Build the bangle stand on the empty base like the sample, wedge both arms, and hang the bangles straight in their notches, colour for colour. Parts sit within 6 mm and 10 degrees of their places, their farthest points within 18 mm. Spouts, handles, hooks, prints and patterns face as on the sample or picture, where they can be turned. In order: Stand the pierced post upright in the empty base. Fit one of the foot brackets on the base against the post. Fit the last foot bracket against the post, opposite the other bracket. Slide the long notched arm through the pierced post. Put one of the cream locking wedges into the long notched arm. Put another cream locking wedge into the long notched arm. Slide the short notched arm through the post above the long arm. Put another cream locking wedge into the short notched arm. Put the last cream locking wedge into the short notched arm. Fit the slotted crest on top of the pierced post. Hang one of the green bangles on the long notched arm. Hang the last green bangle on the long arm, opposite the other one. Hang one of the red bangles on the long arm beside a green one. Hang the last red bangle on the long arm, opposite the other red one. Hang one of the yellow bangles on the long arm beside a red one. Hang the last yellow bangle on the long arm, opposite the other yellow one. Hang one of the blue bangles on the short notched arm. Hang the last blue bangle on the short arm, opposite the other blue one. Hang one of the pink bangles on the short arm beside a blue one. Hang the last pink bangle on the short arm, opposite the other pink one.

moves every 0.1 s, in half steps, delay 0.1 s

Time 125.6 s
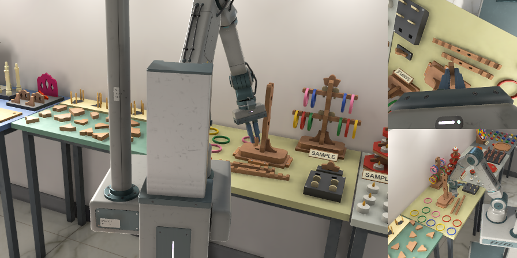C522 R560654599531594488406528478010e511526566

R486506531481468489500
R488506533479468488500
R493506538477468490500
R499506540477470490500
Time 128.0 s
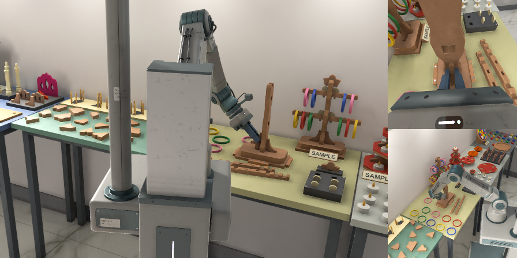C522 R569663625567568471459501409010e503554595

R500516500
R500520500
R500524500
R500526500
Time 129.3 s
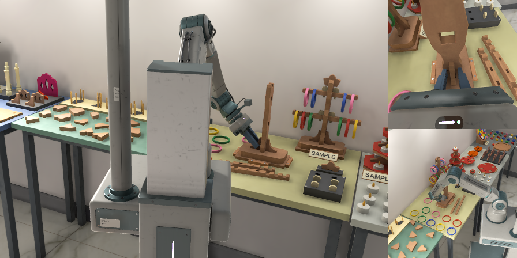C522 R569668625567568471459501409025e503558597

R498496500
R485486507
R469472510
R452458505500496500500
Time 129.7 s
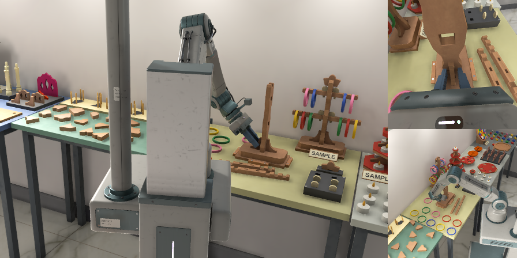C522 R568667625567568471459501409025e503557596

R441458488500494498506
R447484452500492498500
R462516417498490498500
R477530398498490496500
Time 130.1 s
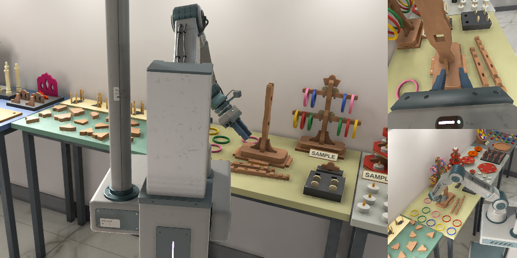C522 R557660622569568474463501407031e495549591

R481530394498490496500
R481524396498492498500
R481520404498494498500
R485520429498494498500
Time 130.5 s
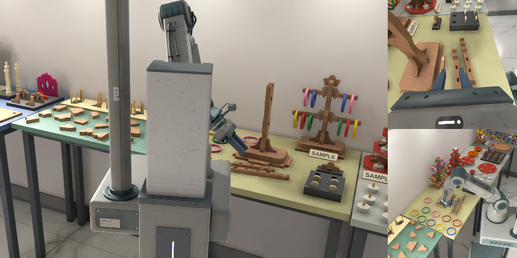C522 R553666601572566478470501405031e485547589

R493520457498494498500
R499514480
R500506494
hold
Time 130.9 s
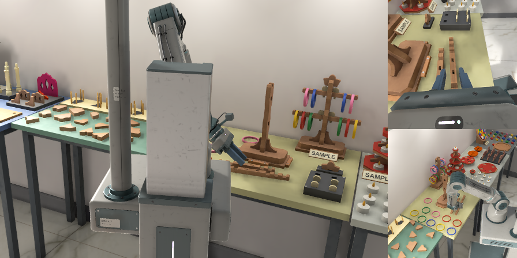C522 R551670590574564481474501403031e478550590

hold
R500514500
R500526500
R500530502
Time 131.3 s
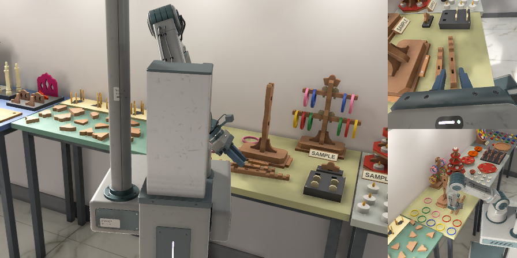C522 R551672590574565480474501403031e478551591

R500528500
R500524500
R500518500
R500510500
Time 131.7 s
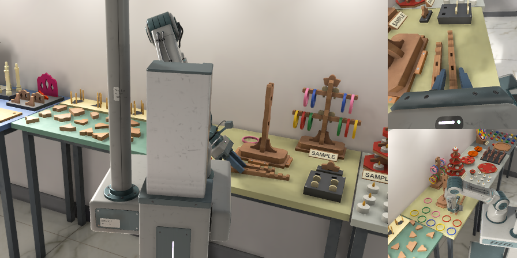C522 R551678590574565481474501403031e476558595

hold
hold
R500498500500500500469
hold
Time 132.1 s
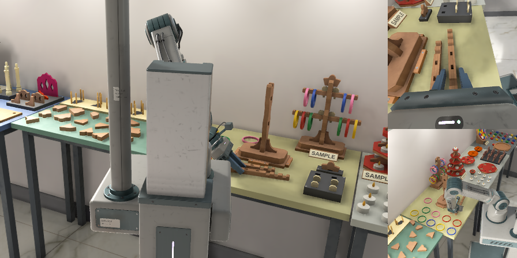C522 R551679590574565481474501403031e476559595

hold
hold
R500498500
R500484500
R500468502
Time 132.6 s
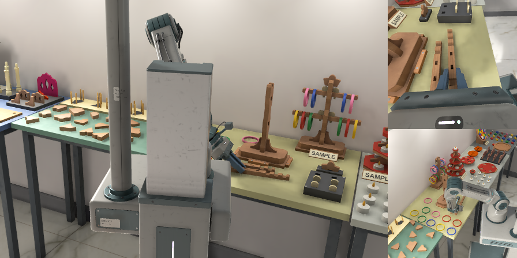C522 R550678590574565481474501403017e476559595

R495452508500502500500
R487446519500504500500
R469448542500506500500
R452456561500508500500
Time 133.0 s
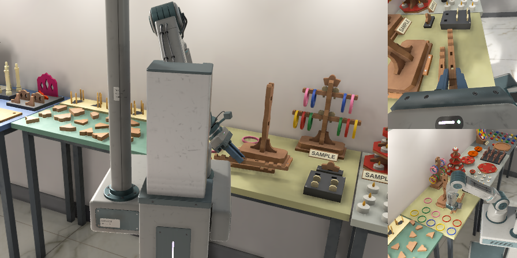C522 R548668593573565479472501404017e479549590

R441458572500508500500
R439458572500506500500
R443454572500506502500
R449452575500506502500
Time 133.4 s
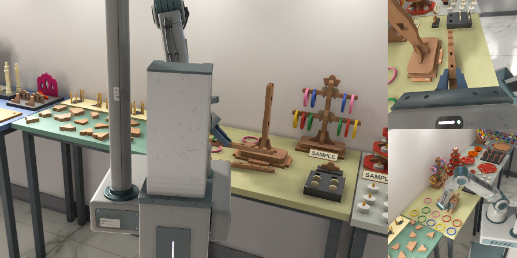C522 R536659608572565475467501406017e481543585

R458452579500506500500
R464454582500504500500
R474460582502504500500
R486464581502504500500
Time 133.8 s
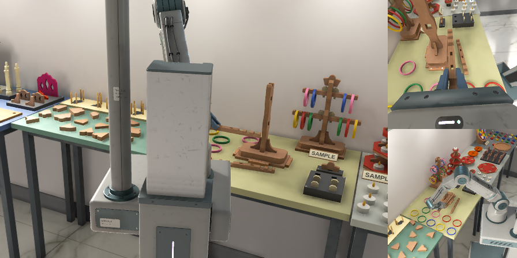C522 R527648624570566472463500407017e482542584

R500472580500504500500
R513478573500504500500
R525488550
R528496524502502500500
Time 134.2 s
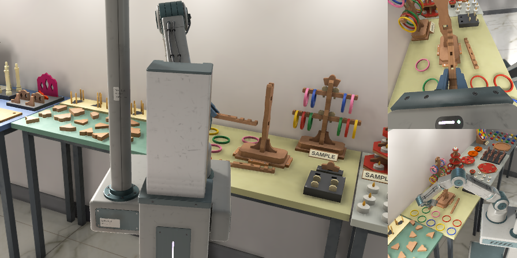C522 R528643640569566470460500408017e484547589

R520500507
R508500503
hold
hold
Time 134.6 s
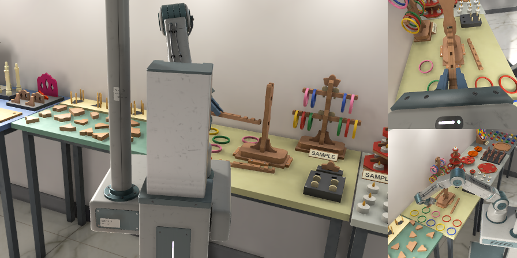C522 R531643642569566470459501409017e486549591

R506500494500500500509
R513500493500500502500
R517500491
R514500495500500500509
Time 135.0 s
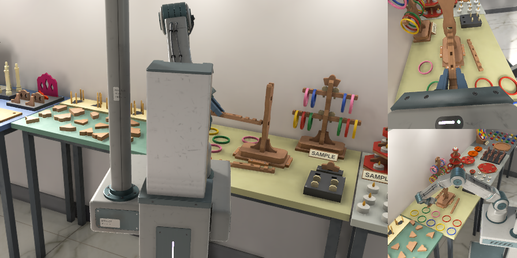C522 R533643641568567470459501409018e486548590

R512500495
R512500495
R515498493
R515498493
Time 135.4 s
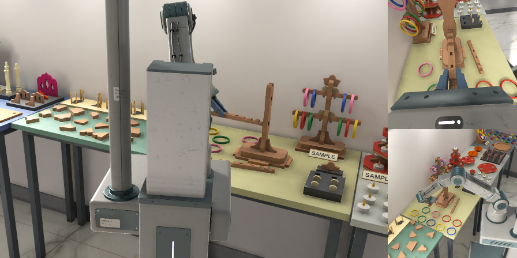C522 R536643640568567470459501409018e488548590

R510500495
R504500498
hold
hold
R515500493
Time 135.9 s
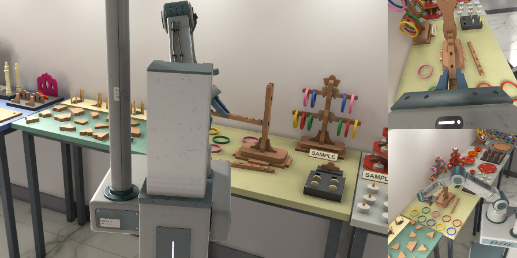C522 R537643639568567470459501409018e488547590

R531500486
R548500477
R556502474
R560502474
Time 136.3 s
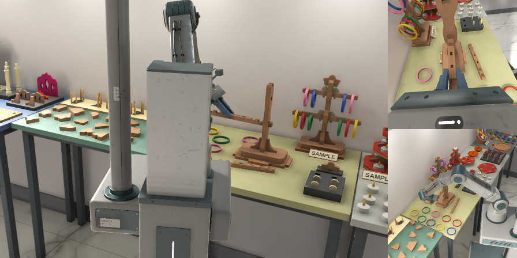C522 R543643636568567470459501409018e491546589

R560500474
R560500472
R558500472
R552502478500500500509
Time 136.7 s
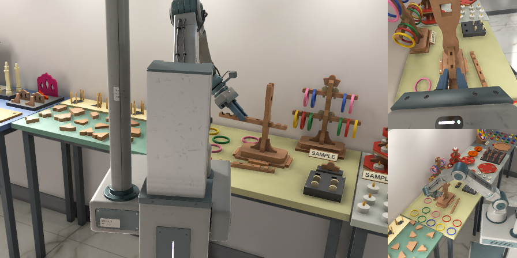C522 R556643631568567470459501409018e496544587

R543502481498500498500
R533502486
R523500490
R510500495
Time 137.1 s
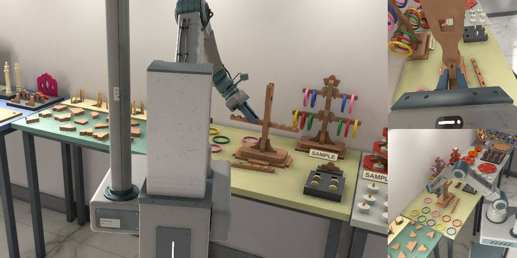C522 R565644627569566470459500409018e500543587

hold
hold
hold
hold
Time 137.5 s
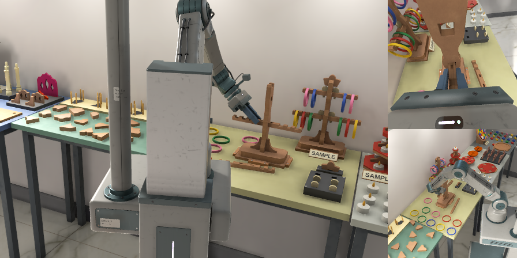C522 R567644626569566470459500409018e500543587

R500500500500500500513
hold
hold
hold
R496488502
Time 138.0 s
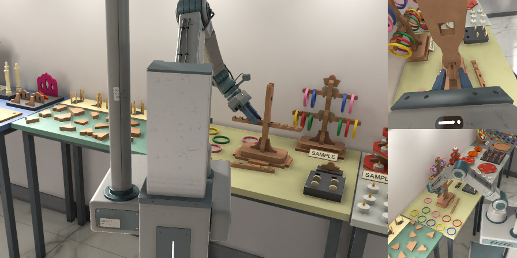C522 R567644626569566470459501409031e500543587

R490468503
R480450495
R470442476
R468460448500500500488
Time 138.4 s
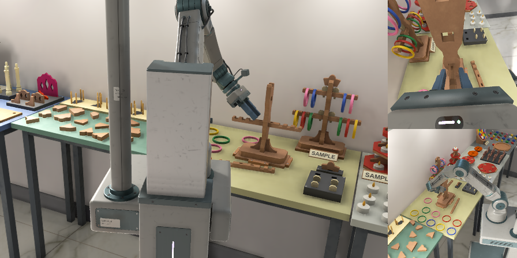C522 R564638626569566470460501409031e499540584

R480498418
R501534402500502502500
R521552403
R538556410
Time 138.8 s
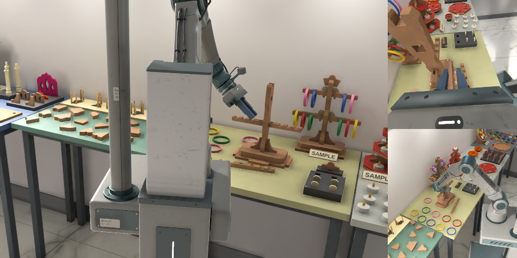C522 R560636611569566470459501409019e497532575

R552556415
R564552420
R573546425500500502500
R581540429
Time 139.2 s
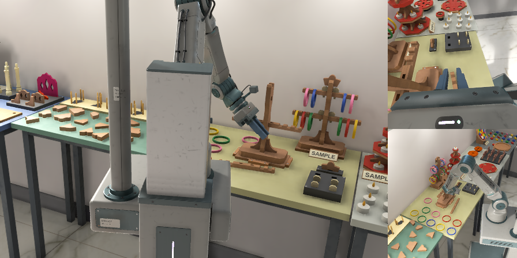C522 R571648593568566470459500409019e500534578

R587532432
R591526434
R593522436e538536529
R592520440502500502500e540540529
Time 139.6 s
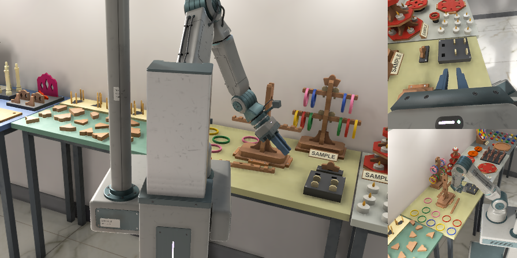C522 R589655578568567470459500409019e509540583

R588520446e542546529
R571524455e538548529
R548528471e530544526
R525522486e519530517
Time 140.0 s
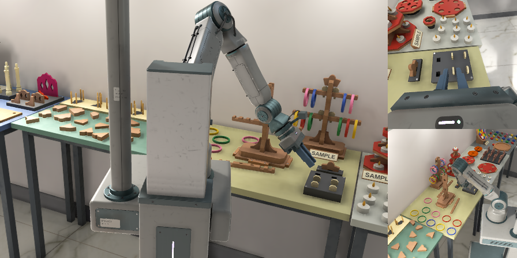C522 R608660567567568470459500409019e517549589

R510512497e507514509
R502502500502500500500e500504502
hold
hold
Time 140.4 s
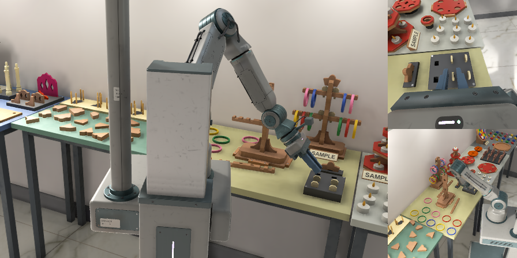C522 R611664565567568470459500409019e520553591

hold
R500512502
R500524502500498500500
R502528500
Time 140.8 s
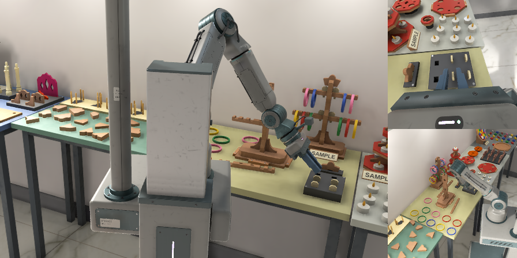C522 R611664565567568471459501409019e520554592

R500526500
R500522500
R500516500
R500510500
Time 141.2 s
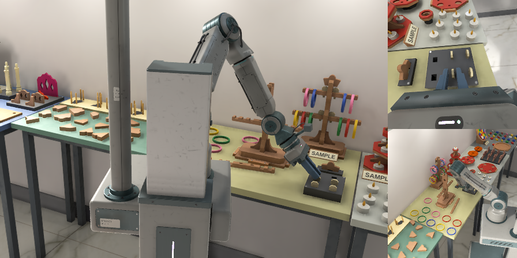C522 R611670565568568471460501408019e524557593

hold
hold
R500498500500500500481
hold
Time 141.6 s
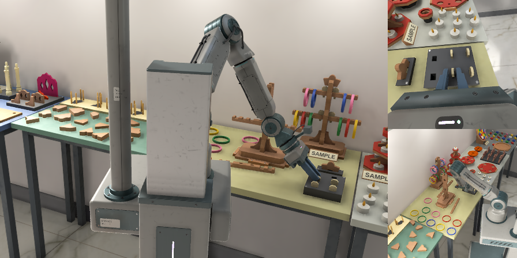C522 R611671565568568471460501408019e525558593

hold
hold
R500498500
R500484500
R500466500
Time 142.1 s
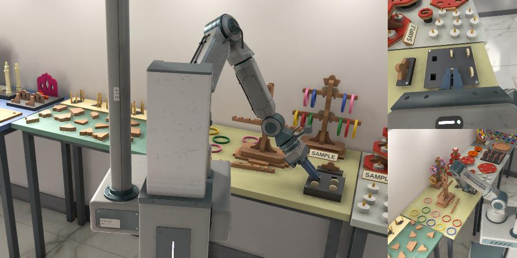C522 R611671565567568471460501408004e524558593

R498448500
R492436503
R467436518500500498500
R438444532
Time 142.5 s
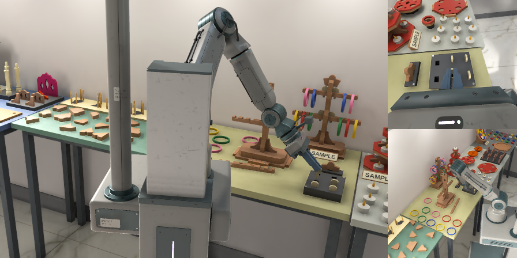C522 R610661565567568471460501408004e518551591

R419456542500500498500
R412468548
R412472554
R414470558
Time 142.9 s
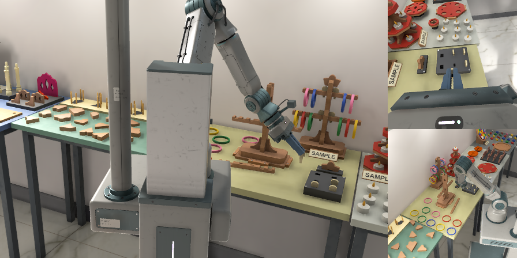C522 R595651574568567472460502408004e507538581

R419466563
R427462567
R433462571
R438462578
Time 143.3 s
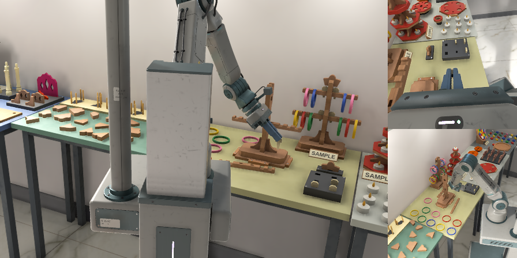C522 R577644587568567472460502408004e500530573

R444460584
R450460587
R458464591
R465468594
